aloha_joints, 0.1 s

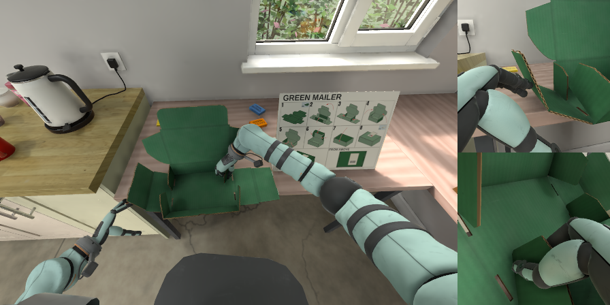R joints 57 14 -50 68 104 -90 -40, 450 46 843, 7 -4 -100, -41 91 -6, 0, tips 22 35 103, 16 42 105, 4 42 103. L joints -41 29 10 121 124 -31 -35, 268 313 863, 45 -66 -60, -89 -26 -38, 81, tips 12 11 103, 18 -91 103, 3 -90 105. Torso joints 283. Base. Head 4 46. Camera 110 6 1406, 63 5 -78, 7 -100 -1
[-0.716, 0.508, 0.168, 2.106, 2.158, -0.535, -0.605, 1.00, 0.012, 0.011, 0.103, 0.018, -0.091, 0.103, 0.003, -0.090, 0.105, 0.993, 0.243, -0.871, 1.187, 1.810, -1.563, -0.699, 0.00, 0.022, 0.035, 0.103, 0.016, 0.042, 0.105, 0.004, 0.042, 0.103, 0.283, 0.000, 0.000, 0.000, 0.073, 0.807]

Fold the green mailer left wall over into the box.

[-0.675, 0.592, 0.087, 2.058, 2.139, -0.504, -0.494, 1.00, 0.013, 0.010, 0.103, 0.018, -0.094, 0.102, 0.003, -0.089, 0.105, 0.984, 0.233, -0.872, 1.157, 1.796, -1.551, -0.727, 0.00, 0.014, 0.046, 0.099, 0.017, 0.034, 0.101, 0.004, 0.042, 0.103, 0.282, 0.000, 0.000, 0.000, 0.073, 0.807]
